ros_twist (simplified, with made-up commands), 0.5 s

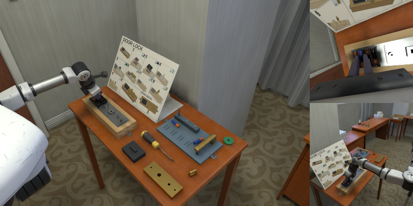R 790 244 78, 38 12 -92, -33 -91 -26, 13. Base. Camera 79 -504 865, 65 38 -65, 48 -88 -4

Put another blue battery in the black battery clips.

twist: {linear: {x: 0.000, y: 0.000, z: 0.000}, angular: {x: 0.00, y: 0.00, z: -0.02}}
gripper: {position: 0.028}
cmd_vel: {linear: {x: 0.000, y: 0.000}, angular: {z: 0.000}}
